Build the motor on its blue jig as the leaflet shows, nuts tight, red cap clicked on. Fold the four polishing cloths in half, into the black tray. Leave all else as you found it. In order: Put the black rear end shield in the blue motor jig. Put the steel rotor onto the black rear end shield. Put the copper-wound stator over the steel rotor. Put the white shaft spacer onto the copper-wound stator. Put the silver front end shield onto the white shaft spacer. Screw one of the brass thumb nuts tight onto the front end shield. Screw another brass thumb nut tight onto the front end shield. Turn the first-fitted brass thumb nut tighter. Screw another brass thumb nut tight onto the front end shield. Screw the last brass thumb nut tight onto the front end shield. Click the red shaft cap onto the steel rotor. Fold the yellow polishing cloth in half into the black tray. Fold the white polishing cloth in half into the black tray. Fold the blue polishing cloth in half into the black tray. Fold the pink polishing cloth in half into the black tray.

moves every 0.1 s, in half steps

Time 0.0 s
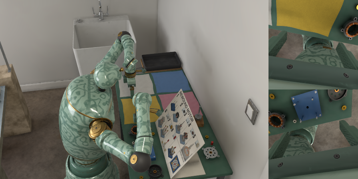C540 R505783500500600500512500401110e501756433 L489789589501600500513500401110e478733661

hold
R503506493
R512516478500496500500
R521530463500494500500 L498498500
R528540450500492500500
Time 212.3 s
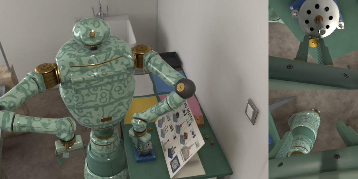C540 R424771446500600500406500467097e353700450 L501813496500600500577500436019e553708497

L502500502500578500500
L502498502500578500500
L500498502500580500500
L500498502500572500500
L500498502500540500500
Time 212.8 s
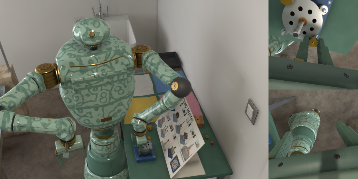C540 R424771446500600500406500467097e353701450 L501813496500600500519500402019e547703493

L500498502500512500500
hold
L500498502500500500497
L500500502500500500511
hold
hold
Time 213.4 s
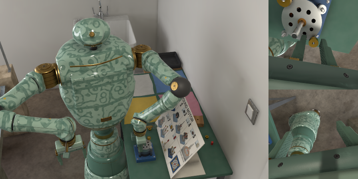C540 R424771446500600500406500467097e353700450 L501813496500600500517500401030e547703492

hold
hold
L500498500500484500500
L500498500500440500500
L500500500500400498500
L500500500500382498500
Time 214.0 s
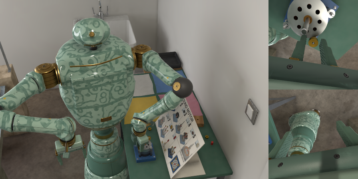C540 R424771446500600500406500467097e353701450 L501813496500600500554500416030e550705494

L500500500500380498500
L500498502500380500500
L500500502500380500500
L500500500500380498500
L500500500500378498500
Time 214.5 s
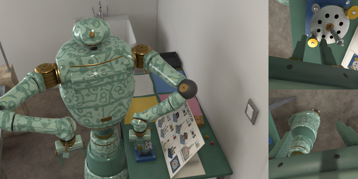C540 R424771446500600500406500467097e353701450 L501813496500600500599500512030e556712500

L498500500500380498500
L498498500500380498500
L500498500500380500500
L500500502500380500500
L500500500502380498500
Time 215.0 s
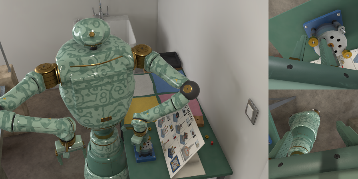C540 R424771446500600500406500467097e353700450 L501813496500600500532500595030e560718506

L498500500502394498500
L498500502500438500500
L500500502
hold
hold
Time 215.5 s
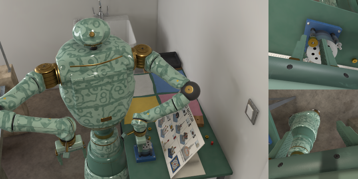C540 R424771446500600500406500467097e353700450 L501813496500600500483500599030e562721508

hold
L500498500500500500497
L500498500500500500497
L500500500500500500497
hold
L500500502500500500497
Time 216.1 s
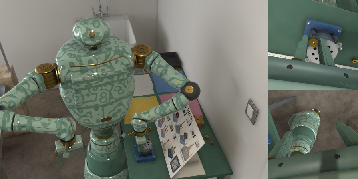C540 R424771446500600500406500467097e353700450 L501813496500600500483499599024e562721508

hold
L500498502500500500497
hold
L500498500500500500497
hold
L500498500500500500497
L500498500500500500497
L500498500500500500497
L500498500500500500497
L500498500500500500497
L500498500500500500497
L500498500500500500497
L500498500500500500497
L500498500500502500497
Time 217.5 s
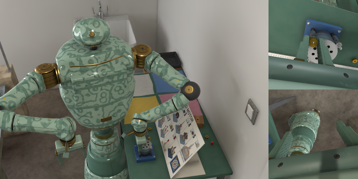C540 R424771446500600500406500467097e353700450 L501813496500600500483500599019e562721508

L500498500500524500497
L500498500500556500497
L500498500500574500497
L500498500500580500500
L500500500498580502500
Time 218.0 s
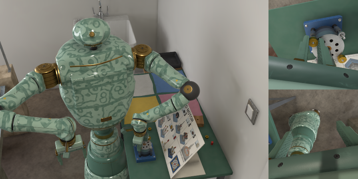C540 R424771446500600500406500467097e353700450 L501813496500600501532499595019e560719505

L500500500498580502500
L500498500500580500500
L500498500500580500500
L500498500498580502500
L500500500498580502500
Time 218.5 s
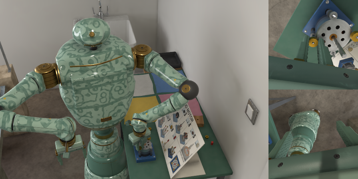C540 R424771446500600500406500467097e353701450 L501813496500600501588500548019e558715503

L500500502500580500500
L500500502500580500500
L500500502500580502500
L500500502500580502500
L500500502500580502500
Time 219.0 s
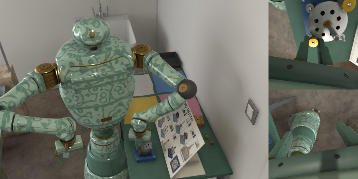C540 R424771446500600500406500467097e353700450 L501813496500600500597500475019e555711499

L500500502500580500500
L500498502500580500500
L500498502500580502500
L500498502500580502500
L502498502500580502500
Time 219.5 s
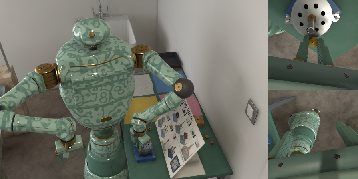C540 R424771446500600500406500467097e353701450 L501813496500600500554500416019e550706495

L500498502500580500500
L500498502500556500500
L500498502500524500500
hold
hold
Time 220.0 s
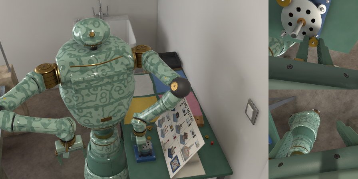C540 R424771446500600500406500467097e353700450 L501813496500600500517500401019e546703492

L500500502500500500511
hold
hold
hold
hold
L500498500500484500500
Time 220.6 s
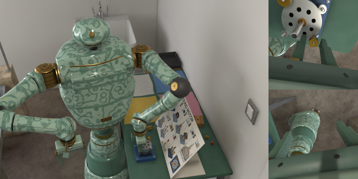C540 R424771446500600500406500467097e353700450 L501813496500600500517500401030e547703492

L500498500500440500500
L500500500500400498500
L500500500500382498500
L500500500500380498500
L500498502500380500500
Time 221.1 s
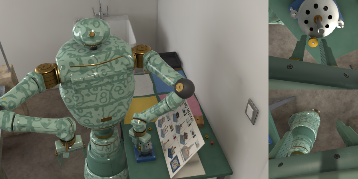C540 R424771446500600500406500467097e353701450 L501813496501600500585500448030e552708497

L500500502500380500500
L500500500500380498500
L500500500500380498500
L500500500500380498500
L500498500500380498500
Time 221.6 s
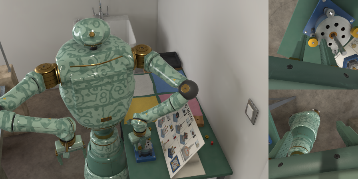C540 R424771446500600500406500467097e353701450 L501813496500600500584500554030e558715502

L500498500500380500500
L498500502502380500500
L498500502502380498500
L498500500500394498500
L500500500500438500500
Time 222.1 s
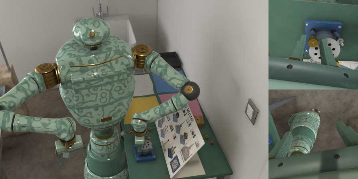C540 R424771446500600500406500467097e353701450 L501813496500600501491499600030e561720507

hold
hold
hold
hold
L500498500500500500497
L500498500500500500497
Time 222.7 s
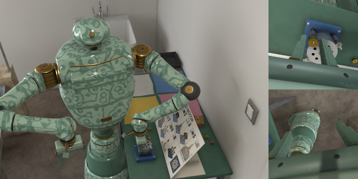C540 R424771446500600500406500467097e353700450 L501813496499600501483499599027e562721508

L500500500500500500497
hold
L500500502500500500497
hold
L500498502500500500497
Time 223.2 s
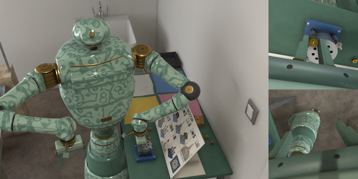C540 R424771446500600500406500467097e353700450 L501813496499600501483499599021e562721508

hold
L500498500500500500497
hold
L500498500500500500497
L500498500500500500497
L500498500500500500497
L500498500500500500497
L500498500500500500497
L500498500500500500497
L500498500500500500497
L500498500500500500497
L500498500500502500497
L500498500500524500497
L500498500498556500497
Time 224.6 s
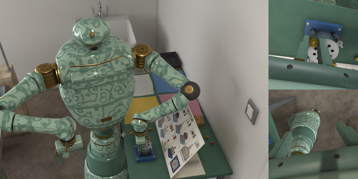C540 R424771446500600500406500467097e353700450 L501813496500600501496499600019e561720507

L500498500498574500500
L500498500500580500500
L500500500500580500500
L500500500500580502500
L500500502498578502500
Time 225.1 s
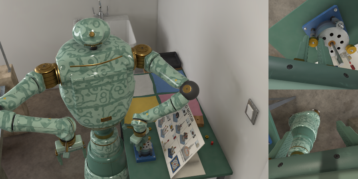C540 R424771446500600500406500467097e353700450 L501813496500600501564499576019e559717504

L500500502498580502500
L500500502500580500500
L500498502500578500500
L500498502500580500500
L500498502500580502500
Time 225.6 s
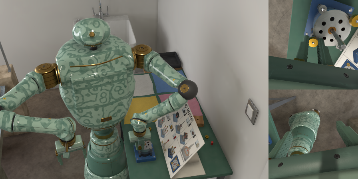C540 R424771446500600500406500467097e353701450 L501813496501600501599499512019e557713501

L500500502500580502497
L500500502500580502500
L500500502500580500500
L500498502498580500500
L500498502500580502500
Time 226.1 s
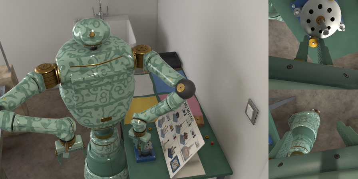C540 R424771446500600500406500467097e353701450 L501813496501600500581499442019e553709497

L500498502500580502500
L500498500500580500500
L500498500500580500500
L500498500500580500500
L500498500500556502500
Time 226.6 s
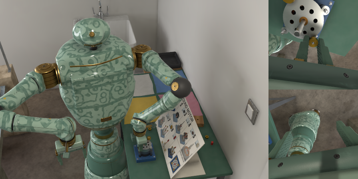C540 R424771446500600500406500467097e353700450 L501813496501600500522500402019e547703493

L500498502500524500500
hold
L500498502500500500500
L500500502500500500511
hold
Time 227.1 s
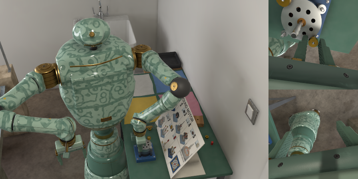C540 R424771446500600500406500467097e353700450 L501814496501600500517500401030e546703492

hold
L500498500
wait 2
L500500500500498500500
L500500500500464500500
L500500500500416500500
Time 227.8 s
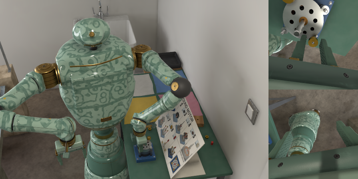C540 R424771446500600500406500467097e353700450 L501813496500600500535500406030e547703493

L500500502500388498500
L502500502500382498500
L500498502500380498500
L498498500500380500500
L498500500500378500500
